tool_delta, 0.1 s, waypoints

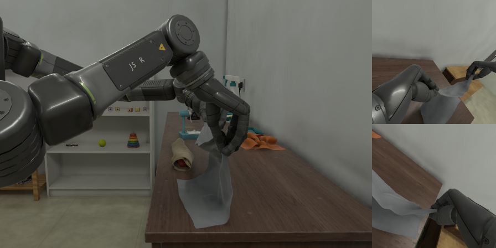R 77 150 571, -1 100 7, 99 1 10, 0, tips 14 43 124, 21 51 126, 5 47 126, -12 47 122, -28 49 109. L 70 148 801, -15 47 -87, -99 0 17, 0, tips 9 -42 124, 18 -46 124, 3 -49 127, -12 -47 122, -28 -49 109. Base. Camera 1108, 0 18 98, 100 -1 0

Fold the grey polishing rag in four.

R495530524497499498500t503521491i499486494m500495497r500500500l501501500 L475471507499500500500t508480492i501510496m501507497r500499500l500499500 B500500500
